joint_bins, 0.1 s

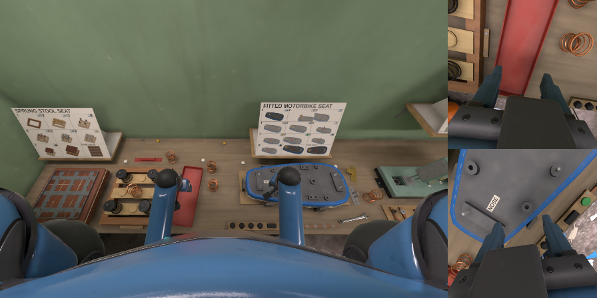R joints 3 -17 124 -7 -100 40, 352 -257 180, 12 -12 -98, -70 -71 0, 64. L joints -4 -18 125 -1 -97 4, 353 196 182, 17 0 -99, 0 -100 0, 64. Torso joints 816. Base. Head 0 58. Camera 99 -2 947, 53 0 -85, 0 -100 0

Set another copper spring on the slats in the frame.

128 128 129 128 128 128 173 128 128 128 128 128 128 174 128 133 113 128 128 128
